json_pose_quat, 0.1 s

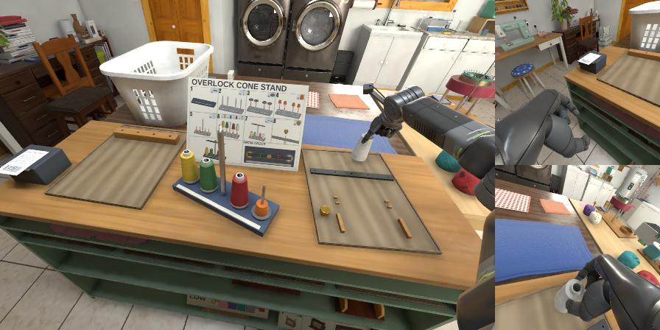R 552 -689 918, 24 9 -97, 36 -93 0, 21, tips 15 21 124, 16 70 125, 6 44 69, -10 40 61, -21 40 55. L 468 390 933, 24 -40 -88, -87 -50 0, 26, tips 15 -19 124, 15 -75 126, 7 -43 74, -10 -41 66, -21 -39 60. Base. Head -22 36. Camera 118 -34 1335, 69 -30 -66, -37 -93 3
{"right": {"position": [0.552, -0.689, 0.918], "rotation": [0.024, -0.975, -0.180, -0.130], "gripper": 0.021, "thumb": [0.015, 0.021, 0.124], "index": [0.016, 0.070, 0.125], "middle": [0.006, 0.044, 0.069], "ring": [-0.010, 0.040, 0.061], "little": [-0.021, 0.040, 0.055]}, "left": {"position": [0.468, 0.390, 0.933], "rotation": [0.119, 0.840, -0.485, 0.210], "gripper": 0.026, "thumb": [0.015, -0.019, 0.124], "index": [0.015, -0.075, 0.126], "middle": [0.007, -0.043, 0.074], "ring": [-0.010, -0.041, 0.066], "little": [-0.021, -0.039, 0.060]}, "base": [0.000, 0.000, 0.000], "head": [-0.381, 0.633]}

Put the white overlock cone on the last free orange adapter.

{"right": {"position": [0.544, -0.653, 0.946], "rotation": [0.031, -0.964, -0.230, -0.128], "gripper": 0.007, "thumb": [0.016, 0.033, 0.122], "index": [0.017, 0.058, 0.123], "middle": [0.006, 0.044, 0.067], "ring": [-0.010, 0.040, 0.059], "little": [-0.021, 0.040, 0.053]}, "left": {"index": [0.015, -0.076, 0.125], "middle": [0.007, -0.044, 0.073]}, "base": [0.000, 0.000, 0.001]}
